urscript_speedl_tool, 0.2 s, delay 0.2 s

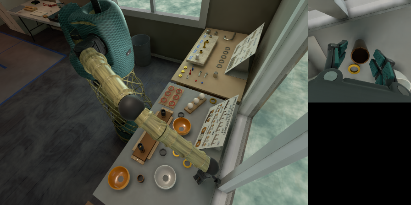R 197 1047 200, 0 100 0, -86 0 -51, 72. Base. Camera 1144, -8 80 60, 100 10 0

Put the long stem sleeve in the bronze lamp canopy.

speedl(in_tool([0.000, -0.002, 0.001, 0.00, -0.01, 0.00]), a=5)
rq_move(183)
set_base([0.000, 0.000, 0.00])
